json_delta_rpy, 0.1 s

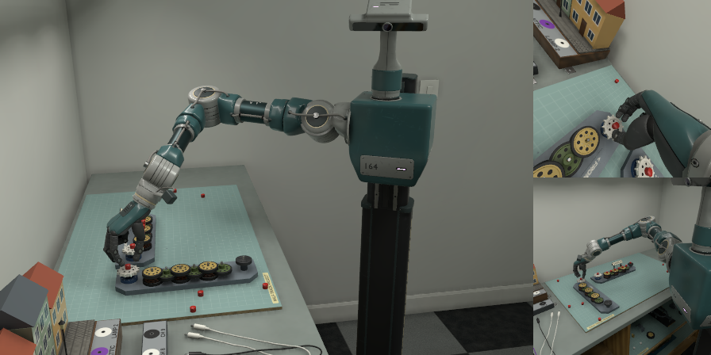R 458 -542 83, 0 0 -100, 77 -63 0, 23, tips 15 28 125, 24 65 125, 7 66 126, -10 40 64, -22 39 58. Base. Camera 1489 213 702, -89 -34 -32, -35 94 -1

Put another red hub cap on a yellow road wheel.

{"arm": {"position": {"x": -1.4, "y": 14.9, "z": 2.5}, "ring": {"ring_x": 0.0, "ring_y": 0.0, "ring_z": 1.2}}}
